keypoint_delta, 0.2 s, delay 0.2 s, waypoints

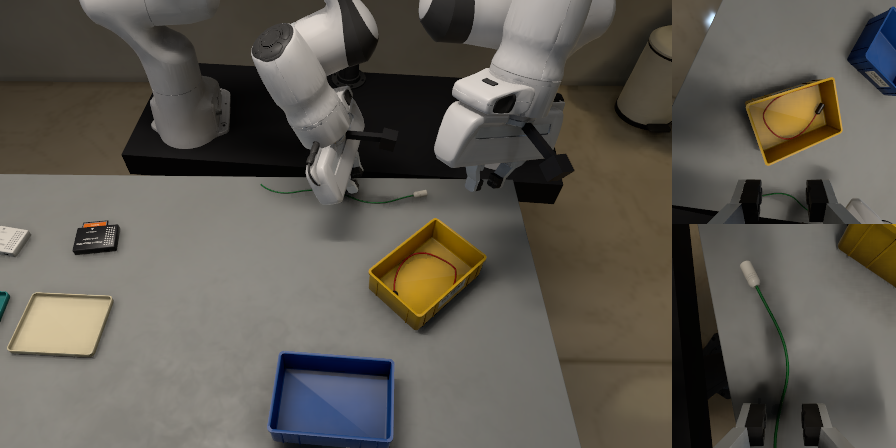R 28 674 631, 43 90 -10, -23 -1 -97, 24. L 206 539 499, -19 92 -35, -84 -33 -42, 30. Camera 731, -1 79 62, 100 1 0

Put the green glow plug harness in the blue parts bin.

R499500500501499500501499500 L499500499501501501502500501
